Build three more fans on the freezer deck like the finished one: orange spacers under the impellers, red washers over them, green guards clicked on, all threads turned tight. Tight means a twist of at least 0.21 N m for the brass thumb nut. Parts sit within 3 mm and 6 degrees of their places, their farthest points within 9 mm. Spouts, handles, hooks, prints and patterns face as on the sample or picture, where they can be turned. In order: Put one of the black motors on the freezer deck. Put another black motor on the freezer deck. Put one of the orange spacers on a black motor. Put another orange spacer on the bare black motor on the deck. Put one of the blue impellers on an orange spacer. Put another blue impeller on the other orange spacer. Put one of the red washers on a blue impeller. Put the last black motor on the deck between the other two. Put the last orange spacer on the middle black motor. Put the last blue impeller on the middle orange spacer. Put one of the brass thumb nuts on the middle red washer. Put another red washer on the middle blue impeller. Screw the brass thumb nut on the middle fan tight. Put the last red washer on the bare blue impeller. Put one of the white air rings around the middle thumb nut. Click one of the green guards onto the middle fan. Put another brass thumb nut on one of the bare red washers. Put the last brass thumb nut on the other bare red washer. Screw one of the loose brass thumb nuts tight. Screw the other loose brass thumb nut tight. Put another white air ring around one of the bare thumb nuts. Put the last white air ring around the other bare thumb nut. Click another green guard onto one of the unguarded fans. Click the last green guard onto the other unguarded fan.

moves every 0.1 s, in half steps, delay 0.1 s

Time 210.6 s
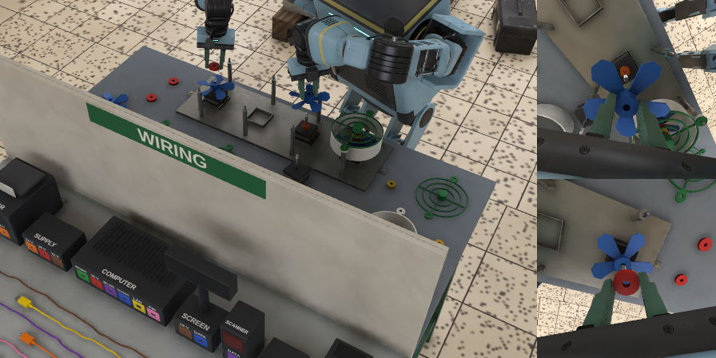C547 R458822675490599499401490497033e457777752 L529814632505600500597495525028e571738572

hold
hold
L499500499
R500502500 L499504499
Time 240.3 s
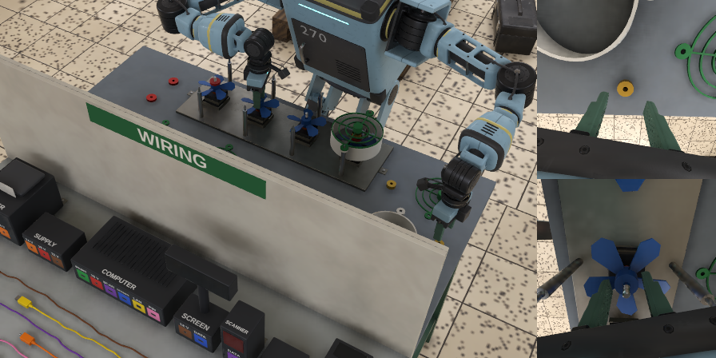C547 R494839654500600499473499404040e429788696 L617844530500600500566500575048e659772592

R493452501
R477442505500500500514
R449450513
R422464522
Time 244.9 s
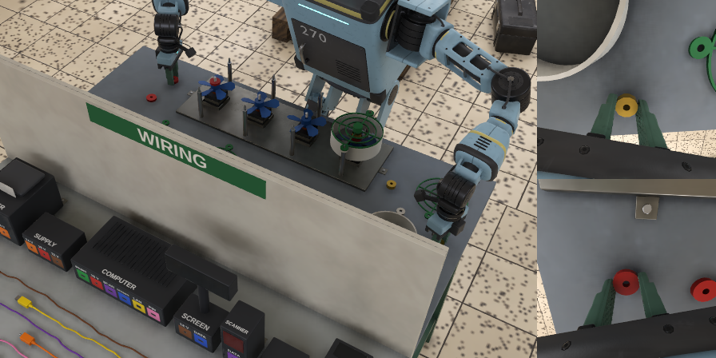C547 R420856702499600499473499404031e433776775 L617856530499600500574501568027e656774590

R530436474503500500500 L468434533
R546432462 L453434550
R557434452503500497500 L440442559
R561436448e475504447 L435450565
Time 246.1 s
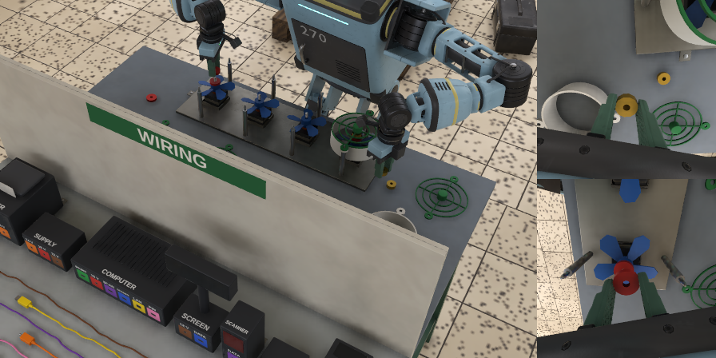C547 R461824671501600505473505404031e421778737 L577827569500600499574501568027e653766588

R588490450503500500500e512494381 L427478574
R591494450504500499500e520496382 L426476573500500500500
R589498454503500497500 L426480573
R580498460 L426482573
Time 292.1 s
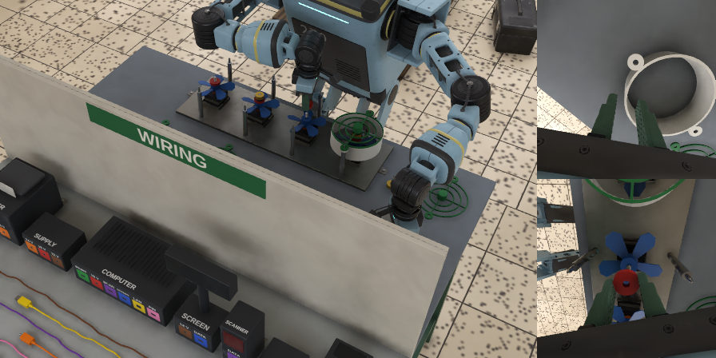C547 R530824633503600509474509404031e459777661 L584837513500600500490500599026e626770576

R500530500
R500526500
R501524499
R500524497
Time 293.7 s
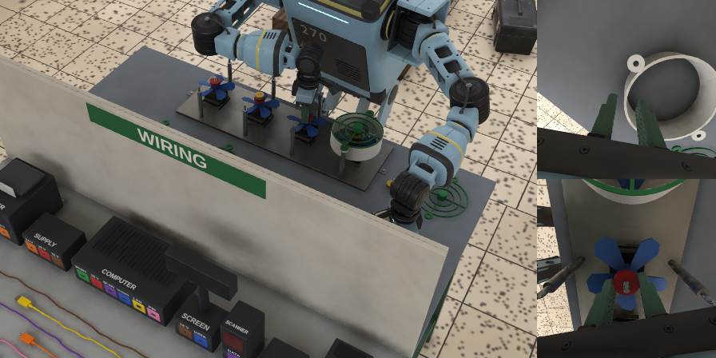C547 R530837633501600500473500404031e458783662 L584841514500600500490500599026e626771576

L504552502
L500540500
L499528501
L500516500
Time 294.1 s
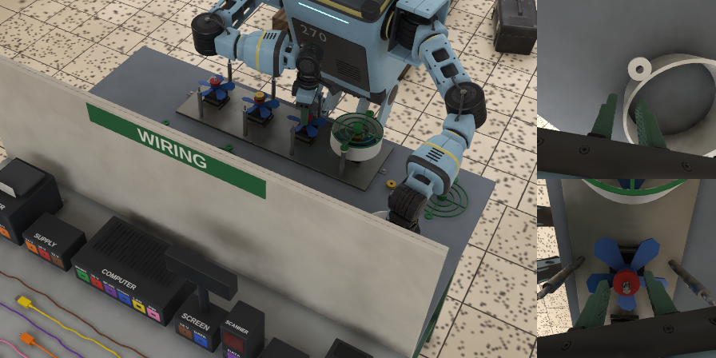C547 R530837633501600500473500404046e458783662 L584851514501600500489500599026e625775576

hold
L500502500
L500502500500500500474
hold
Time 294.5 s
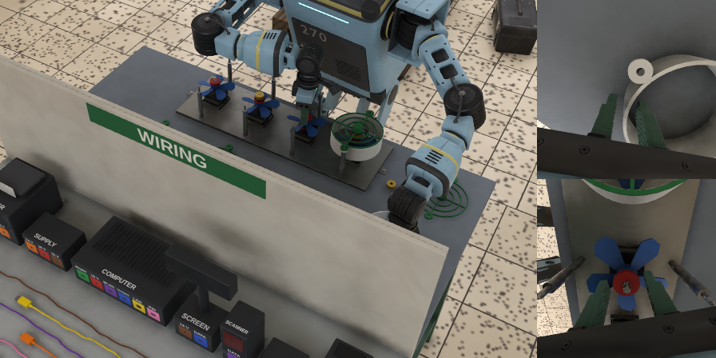C547 R530837633501600500473500404046e458783662 L584853514500600499489501599024e624776576

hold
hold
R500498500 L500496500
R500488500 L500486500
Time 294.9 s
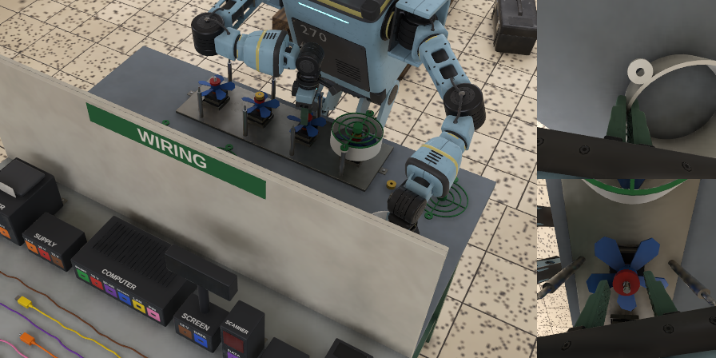C547 R530837633501600500473500404046e458783662 L584853514500600499489501599004e624776576

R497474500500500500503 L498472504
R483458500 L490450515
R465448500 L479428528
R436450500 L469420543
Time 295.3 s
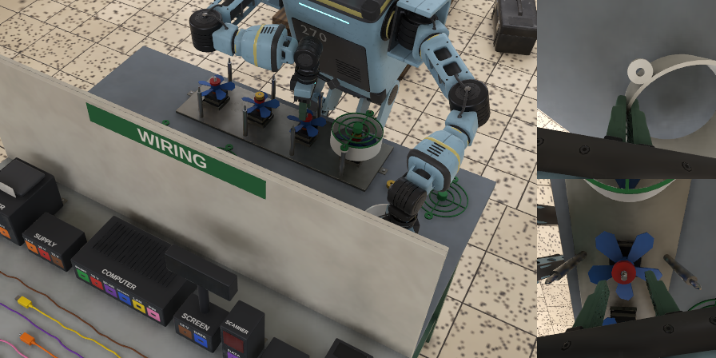C547 R527830633501600499473500404049e457780663 L583845516500600499489501599004e626773576

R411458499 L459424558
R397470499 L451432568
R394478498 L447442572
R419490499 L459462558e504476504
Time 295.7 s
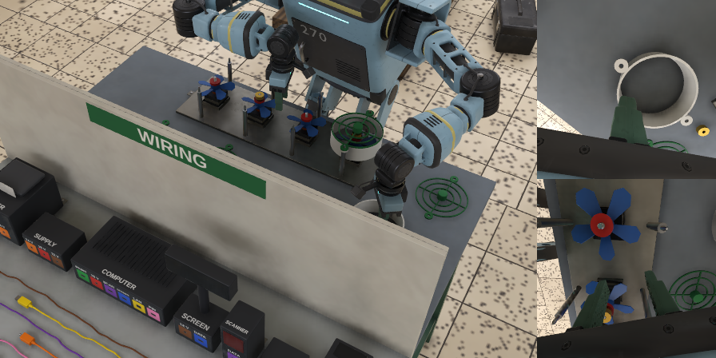C547 R508822633501600499473500404049e444775673 L573829529500600499489501599000e632766578

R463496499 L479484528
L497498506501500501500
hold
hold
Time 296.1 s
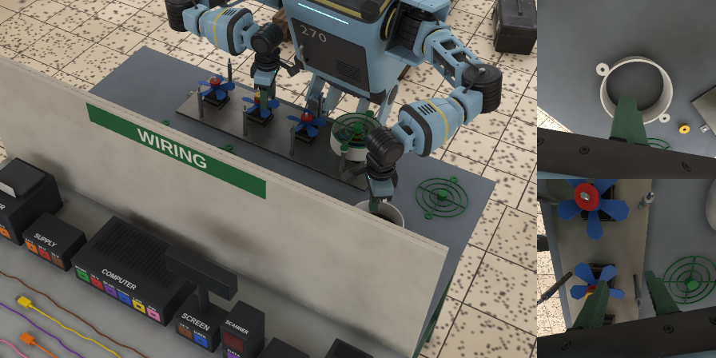C547 R500820633501600499473500404049e438775679 L569825534500600499489501599000e632763578

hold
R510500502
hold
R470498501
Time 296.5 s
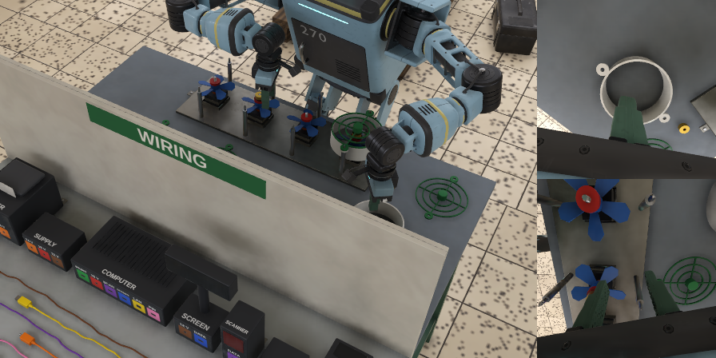C547 R501821633501600499473500404049e439775679 L569825534500600499489500599000e632763578

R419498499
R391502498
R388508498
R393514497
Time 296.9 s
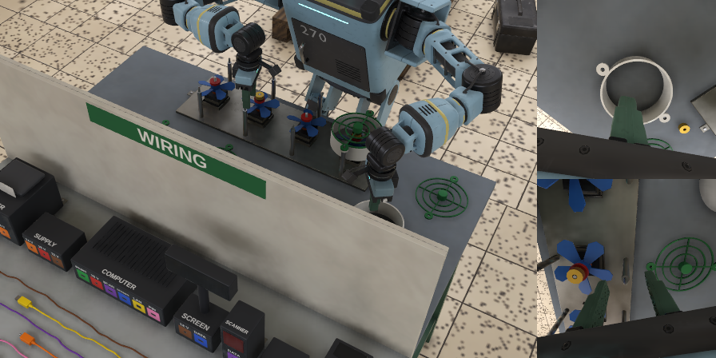C547 R484821633501600499473500404049e433775688 L569825534500600500489500599000e632763578

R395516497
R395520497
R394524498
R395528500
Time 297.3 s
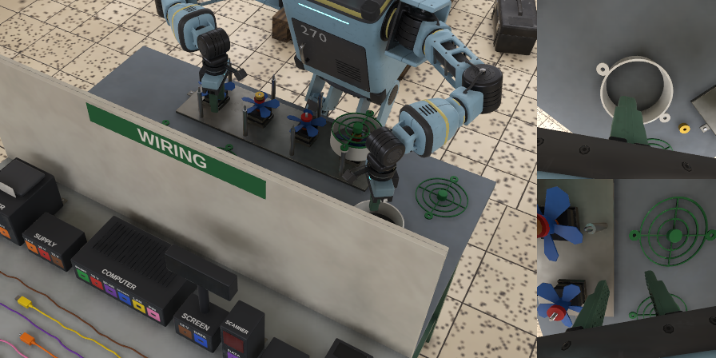C547 R461825632501600500473500404049e427777700 L569825534500600500489500599000e632763578

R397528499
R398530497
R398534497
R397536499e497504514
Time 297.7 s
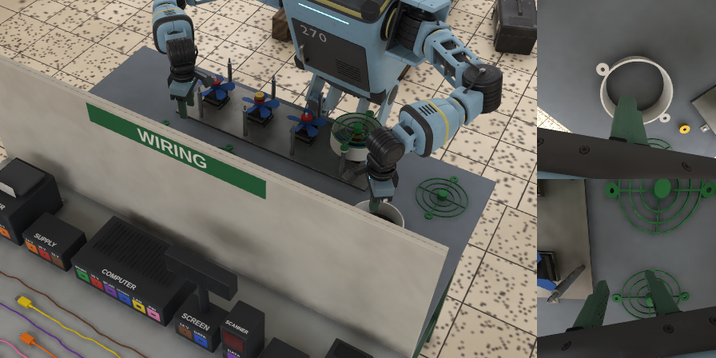C547 R438831632501600500473500404049e424780708 L569825534500600500489500599000e632763578

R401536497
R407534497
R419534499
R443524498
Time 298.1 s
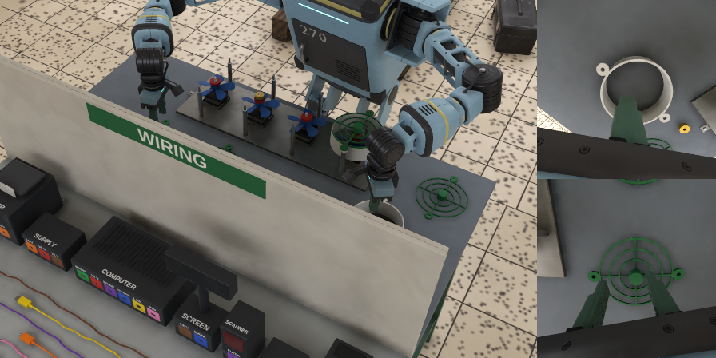C547 R416839632501600500473500404049e424782709 L569826534500600500489500599000e632763578

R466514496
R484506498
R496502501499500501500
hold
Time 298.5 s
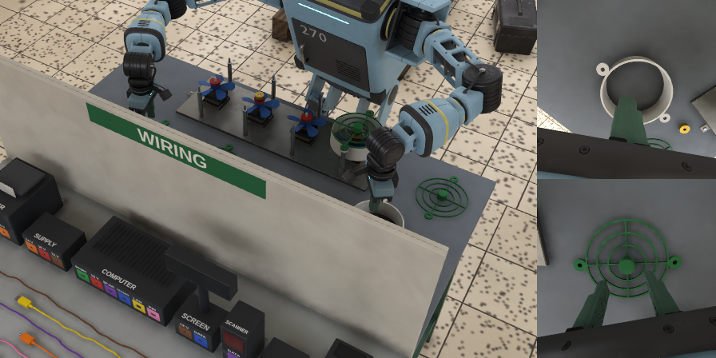C547 R410842632501600500473500404049e425783708 L569826534500600500489500599000e632763578

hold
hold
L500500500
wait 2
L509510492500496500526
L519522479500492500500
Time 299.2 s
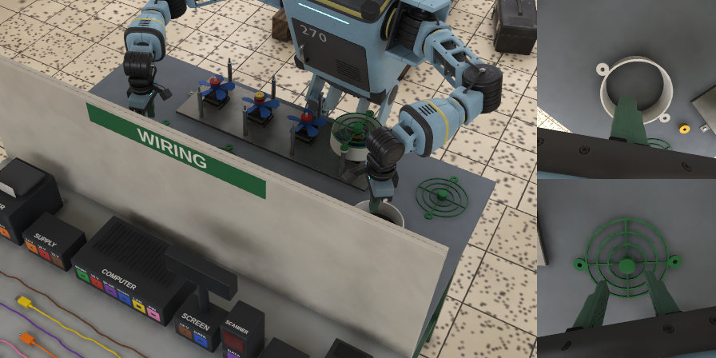C547 R410842632500600499473499404049e424783708 L569825534500600500489500599000e632763578

L534540466500486500500
L542550457500484500500
L536544463500486500500
L523528475500490500500
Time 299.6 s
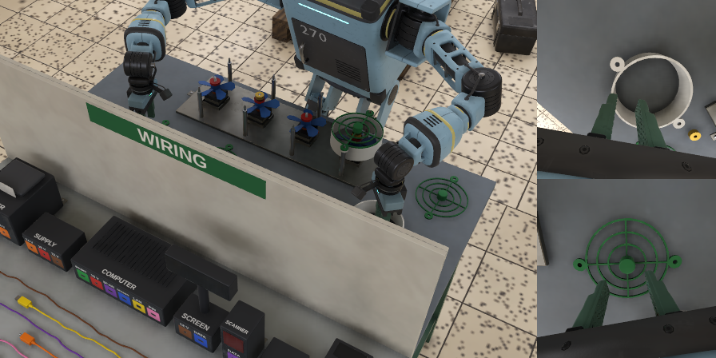C547 R410842632500600499473499404049e424783708 L576833528500600500480500598026e633766578

L510512488
R500500500
L500500500
hold
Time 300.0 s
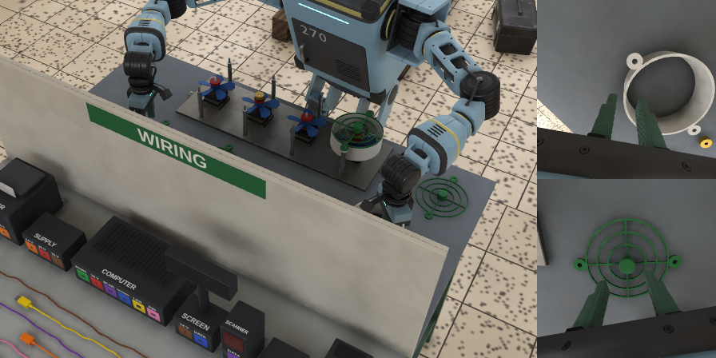C547 R410842632500600499473499404049e424783708 L579837524500600500476500597026e632768578

R500502500 L500502500
R500512500 L500512500
R501526499 L500528500500498500500
R500544497 L500546500
R500554497 L501556501
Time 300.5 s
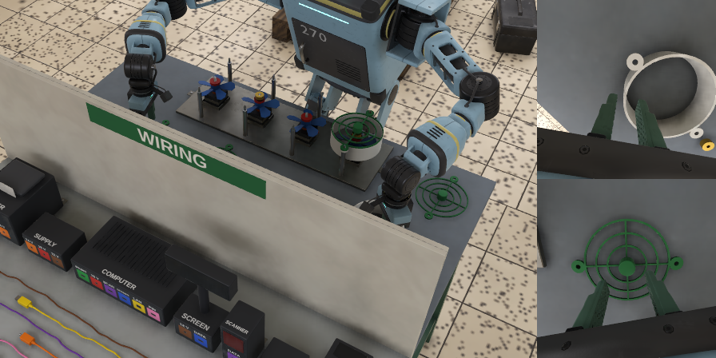C547 R410845632500600499473499404049e425784708 L579840524500600500475500597026e632769578

R500550497 L501552501
R501540499 L500540500
R500528500 L500528500
R499516501 L500518500
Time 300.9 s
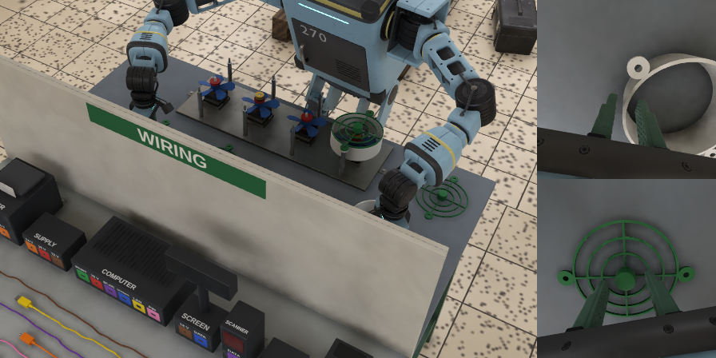C547 R410855631500600499473499404049e426789706 L579850524500600500475500597026e630773577

R500506500
L500502500
hold
R500500500500498500463 L500500500500500500474
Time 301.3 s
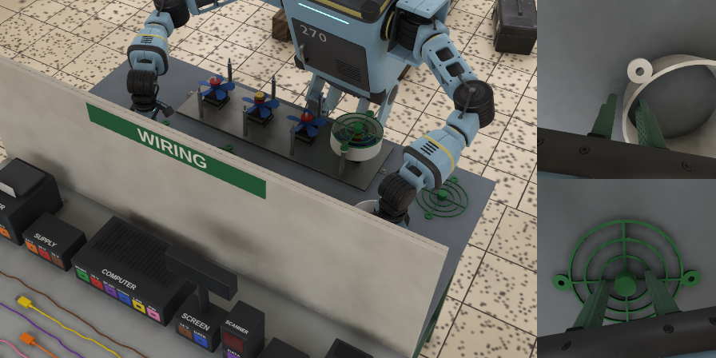C547 R410857631500600499473499404049e426790706 L579853524500600500475500597026e630774577

hold
hold
hold
R500498500 L500498500
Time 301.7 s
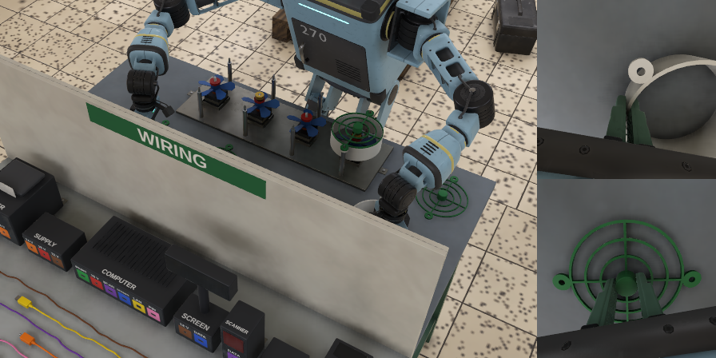C547 R410857631500600499474499403026e426790706 L579853524500600500475500597004e630774577

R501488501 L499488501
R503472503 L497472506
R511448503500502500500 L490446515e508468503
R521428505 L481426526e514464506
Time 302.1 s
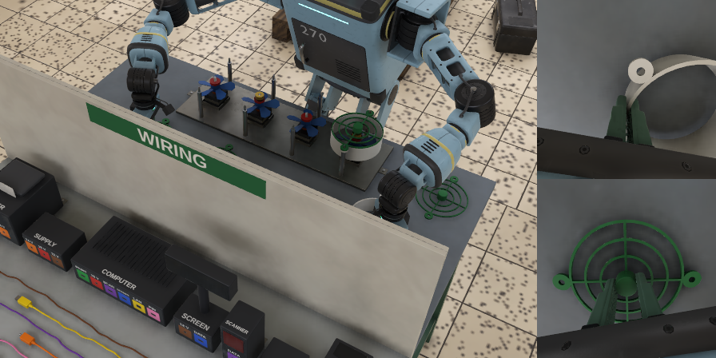C547 R410854632500600499474499403026e426789707 L579850524500600499475500597004e631773577

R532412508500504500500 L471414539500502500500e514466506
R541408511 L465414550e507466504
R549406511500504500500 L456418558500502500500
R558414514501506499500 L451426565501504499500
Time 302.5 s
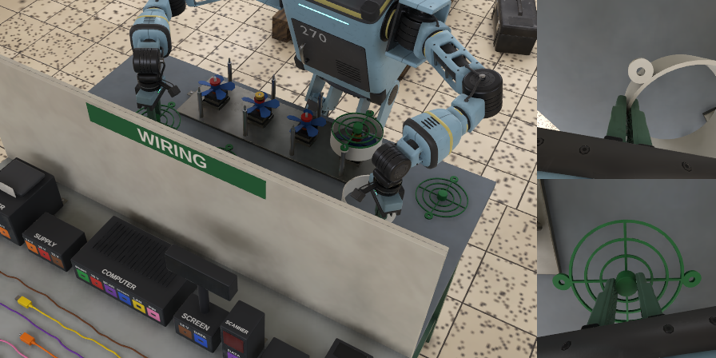C547 R417837633500600499472499404026e423781711 L573833533500600499476501597004e634765579

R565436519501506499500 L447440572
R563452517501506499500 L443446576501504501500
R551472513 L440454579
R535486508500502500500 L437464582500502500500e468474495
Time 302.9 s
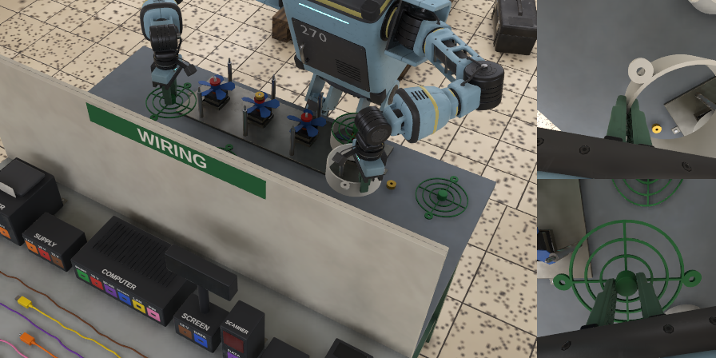C547 R430821637500600499468499405027e423776713 L561819548500600499479501598004e632760579

R515496505 L434472584501504499500e455472493
Re500492500 L435478586e452474493
L435484586503504500500e451478494
L434488587501504501500e441478496
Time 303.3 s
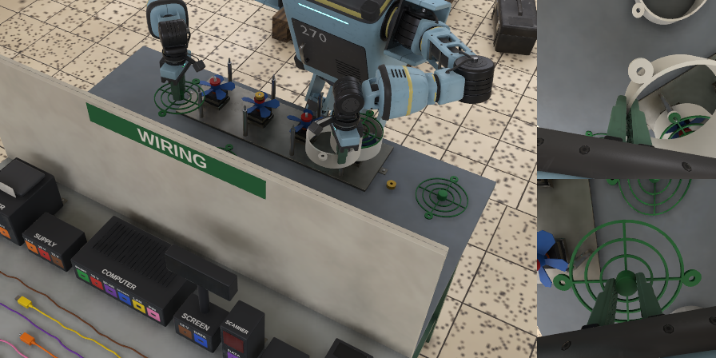C547 R435820638500600499467499406026e422775714 L547812566500600499481501598004e623754577

L435492589501504501500e434482497
L434494587500504500500e428482499
L434498587500504500500e425482502
L434498587501504501500e418480509
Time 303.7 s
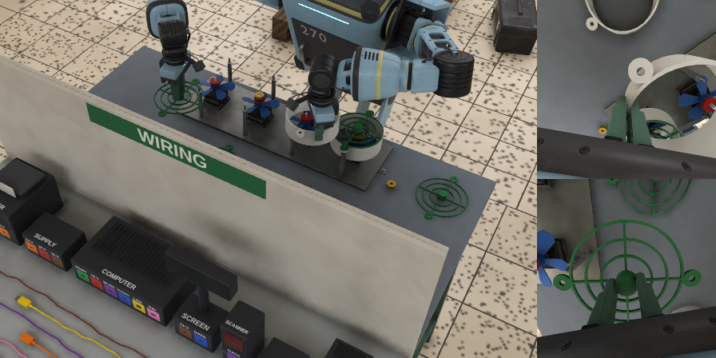C547 R435820638500600499467499406026e422774714 L533810585500600499483501599004e609750577

L434502587501504501500
L434504587501504501500
L435510589503504500500
L435510586501504499500
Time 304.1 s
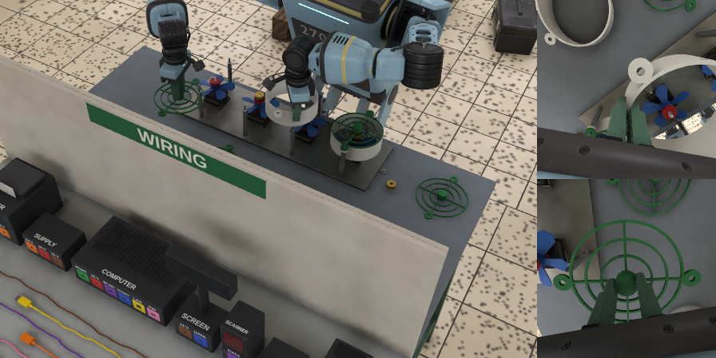C547 R435820638500600499467499406026e422774714 L518811605500600499486501599004e590746580

L435516586500504500500
L437522585501504501500e410504539
L441524578501504501500e420504540
L449524568
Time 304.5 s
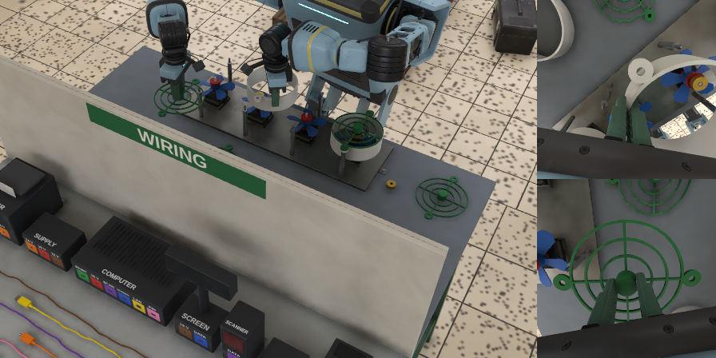C547 R435820638500600499467499406026e422774714 L504814623501600499489501599004e570747587

L463520548501502501500
L478512529
L491504514
hold
